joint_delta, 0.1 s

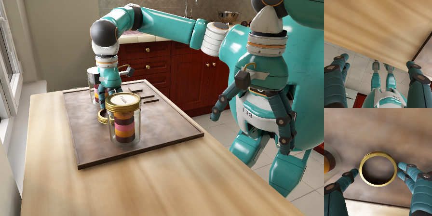R joints 112 86 -79 103 101 -86 -42, 510 -315 28, 0 0 -100, 9 100 0, 91, tips 0 -54 145, 12 54 147, -12 53 147. L joints 127 59 -70 105 -71 98 -13, 462 91 129, 0 0 -100, 0 -100 0, 126, tips 0 75 145, 12 -74 147, -12 -74 147. Torso joints 370. Base. Camera 857 243 363, -64 -63 -45, -71 71 2

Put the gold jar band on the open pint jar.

R498500499501498503501495t500503500i500496500m500496500 B500500500
